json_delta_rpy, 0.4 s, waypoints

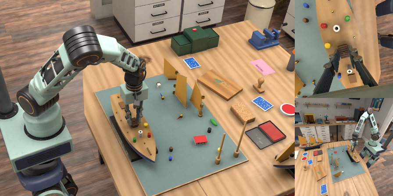R 374 -44 127, 0 0 -100, -100 6 0, 27. Base. Camera -90 -999 1254, 35 64 -69, 89 -46 3

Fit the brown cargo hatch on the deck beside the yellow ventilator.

{"arm": {"position": {"x": 0.1, "y": 0.1, "z": -10.6}, "rotation": {"roll": 0.4, "pitch": 0.2, "yaw": 0.1}, "grip": 0.00}}
